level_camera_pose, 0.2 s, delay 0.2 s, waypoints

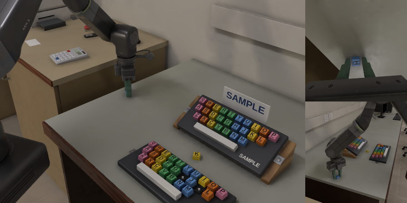R -94 638 1100, 0 100 0, 18 0 -98, 30. Base. Camera 654, 0 53 85, 100 0 0
R477660525500600500518500402030 B500500500

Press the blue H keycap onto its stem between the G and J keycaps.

R477659525500600500520500402001
